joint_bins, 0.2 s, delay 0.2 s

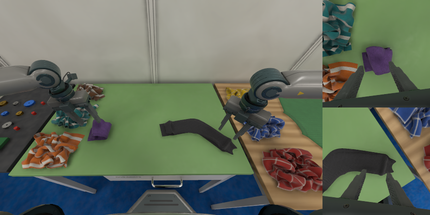R joints 112 63 -116 139 -89 79 -61, 406 -298 908, 0 0 -100, -70 -72 0, 56. L joints 103 69 -106 128 93 -80 66, 463 342 906, 2 -8 -100, 15 -99 8, 70. Torso joints 650. Base. Head 0 48. Camera 133 1 1373, 67 0 -75, 0 -100 0

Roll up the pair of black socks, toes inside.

122 139 124 133 116 124 124 112 128 128 128 128 128 128 128 139 128 128 128 128 128 128
